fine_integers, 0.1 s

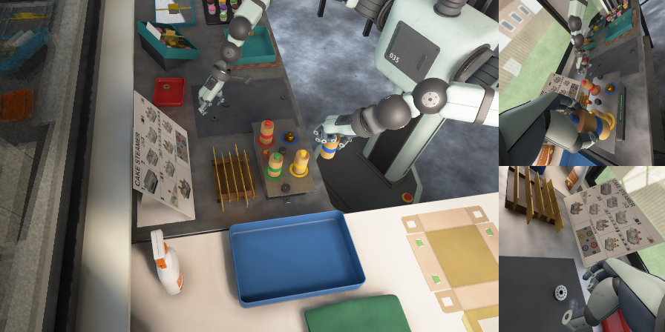R 594 -312 48, 0 -1 -100, 97 22 0, 26, tips 13 13 91, 14 65 91, 5 37 62, -8 34 55. L 471 92 231, 1 0 -100, -47 88 -1, 29, tips 13 -18 104, 19 -60 105, 6 -59 105, -8 -36 47. Base. Camera 968 436 929, -33 -46 -82, -84 54 4
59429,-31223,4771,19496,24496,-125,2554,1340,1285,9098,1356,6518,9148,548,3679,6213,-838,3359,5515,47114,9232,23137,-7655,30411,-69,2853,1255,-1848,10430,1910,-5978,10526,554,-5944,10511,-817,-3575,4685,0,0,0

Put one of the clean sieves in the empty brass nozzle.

59171,-30469,2368,19172,24975,-207,2538,1337,1292,9102,1354,6497,9146,550,3667,6153,-838,3359,5526,47096,9203,23134,-7654,30413,-58,1361,1549,-4610,9445,1750,-4454,10064,510,-4644,10016,-813,-3531,4719,2,-2,0
